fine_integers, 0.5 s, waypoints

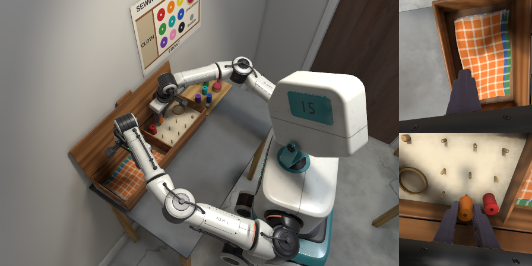R 632 -171 95, 25 -6 -97, 24 97 0, 27. L 591 95 131, 0 0 -100, 97 -24 0, 0. Base. Camera 200 529 1107, 19 -55 -81, -94 -34 1
63158,-17064,9532,3429,28612,-416,2658,59108,9473,13130,-24691,-19410,23,0,0,0,0

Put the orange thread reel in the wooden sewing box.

63167,-17055,8851,3437,28615,-440,2380,59051,9465,13124,-24693,-19409,23,0,-2,-1,2
